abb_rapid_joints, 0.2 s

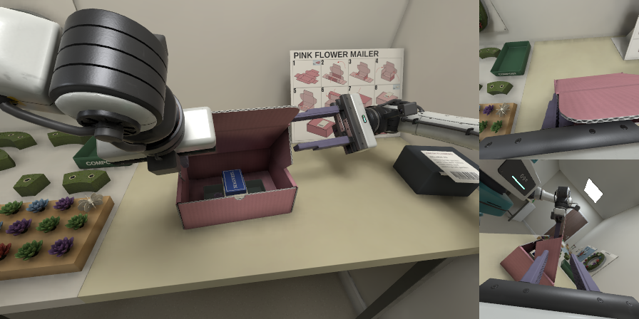R joints 95 56 -110 67 10 86 36, 505 -201 150, -10 99 0, 75 8 65, 55. L joints 127 22 -102 118 -99 80 100, 477 44 126, 65 0 -76, 4 -100 3, 3. Torso joints 239. Base. Head -10 37. Camera 155 -15 362, 79 -14 -60, -17 -98 0
T_ROB_R: MoveAbsJ [95.5,55.8,-109.8,67.0,9.7,86.4,36.4], vmax, fine, tool0;
T_ROB_R: g_MoveTo 55.1;
T_ROB_L: MoveAbsJ [127.4,21.6,-102.3,117.9,-98.7,79.7,100.2], vmax, fine, tool0;
T_ROB_L: g_MoveTo 2.6;
Set_torso [238.7];
Set_base [0.0,0.0,0.0];
Set_head [-10.0,37.1];

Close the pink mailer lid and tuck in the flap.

T_ROB_R: MoveAbsJ [96.7,61.5,-109.9,78.2,8.9,77.3,35.4], vmax, fine, tool0;
T_ROB_L: MoveAbsJ [127.2,21.9,-102.3,118.0,-98.6,79.4,100.1], vmax, fine, tool0;
T_ROB_L: g_MoveTo 4.4;
Set_base [0.0,-0.1,0.0];
Set_head [-9.8,37.1];
